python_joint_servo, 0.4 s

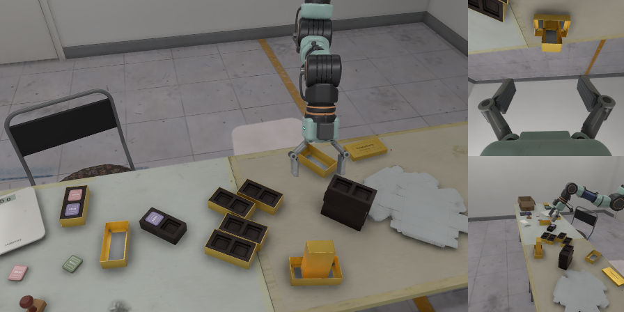R joints 19 17 93 4 -80 -12, 525 -165 293, 48 -10 -87, 13 99 -4, 96. Torso joints 413. Base. Camera 1094 -487 946, -71 16 -69, 21 98 0
arm.servo_j([0.331, 0.294, 1.624, 0.065, -1.405, -0.210])
arm.gripper.move(0.096)
torso.move(0.413)
base.move(0.000, 0.000, 0.000)

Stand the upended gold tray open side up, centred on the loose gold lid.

arm.servo_j([0.300, 0.233, 1.612, 0.091, -1.067, -0.127])
